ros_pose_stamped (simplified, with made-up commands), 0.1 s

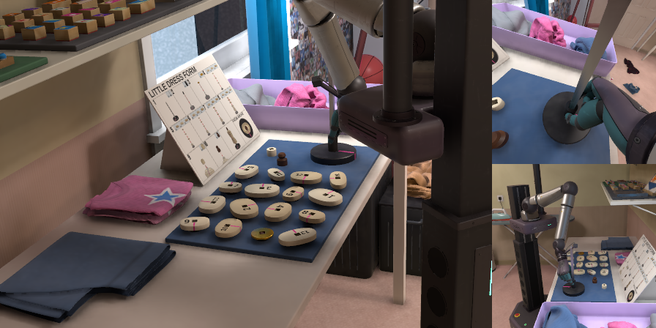R 577 -53 71, 31 27 -91, 65 -76 0, 13, tips 15 27 124, 15 66 125, 6 44 66, -10 41 58, -22 41 53. Base. Camera -1131 863 783, 87 -33 -37, -38 -92 -7
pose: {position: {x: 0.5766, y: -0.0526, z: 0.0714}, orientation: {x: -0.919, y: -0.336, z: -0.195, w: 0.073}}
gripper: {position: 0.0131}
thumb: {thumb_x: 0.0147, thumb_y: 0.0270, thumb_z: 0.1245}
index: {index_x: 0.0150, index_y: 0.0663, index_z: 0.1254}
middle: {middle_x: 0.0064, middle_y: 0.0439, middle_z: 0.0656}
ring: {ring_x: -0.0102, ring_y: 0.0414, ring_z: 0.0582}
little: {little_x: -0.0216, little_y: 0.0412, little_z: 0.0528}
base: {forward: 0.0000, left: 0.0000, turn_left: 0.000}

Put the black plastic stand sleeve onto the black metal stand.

pose: {position: {x: 0.5631, y: -0.0597, z: 0.0799}, orientation: {x: -0.919, y: -0.336, z: -0.195, w: 0.073}}
gripper: {position: 0.0164}
thumb: {thumb_x: 0.0146, thumb_y: 0.0240, thumb_z: 0.1245}
index: {index_x: 0.0149, index_y: 0.0694, index_z: 0.1255}
middle: {middle_x: 0.0063, middle_y: 0.0439, middle_z: 0.0658}
ring: {ring_x: -0.0104, ring_y: 0.0415, ring_z: 0.0581}
little: {little_x: -0.0210, little_y: 0.0407, little_z: 0.0529}
